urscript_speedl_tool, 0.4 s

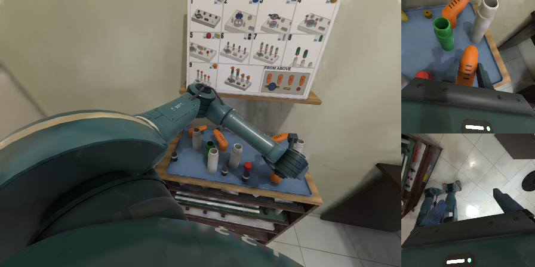R 427 274 -194, 0 100 0, 65 0 -76, 110. L 319 451 330, 43 74 52, 77 0 -64, 39. Base. Head 49 41. Camera 531, 0 66 75, 100 0 0

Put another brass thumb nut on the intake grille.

speedl(in_tool([0.000, 0.000, 0.000, 0.00, 0.00, 0.00]), a=5) # right
rq_move(0) # right
speedl(in_tool([-0.008, 0.007, 0.010, -0.03, 0.00, 0.04]), a=5) # left
rq_move(188) # left
set_base([0.000, 0.000, 0.000])
set_head([0.00, 0.00])
